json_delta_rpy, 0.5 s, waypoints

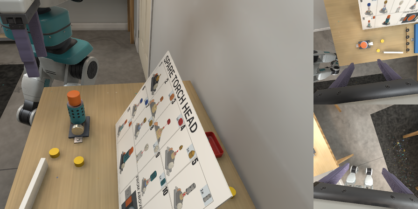R 439 -30 279, 0 0 -100, 0 -100 0, 128. L 471 396 240, 0 0 -100, 88 48 0, 90. Base. Camera 880 829 547, -75 -21 -63, -32 95 6

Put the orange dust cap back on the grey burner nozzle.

{"done": true}
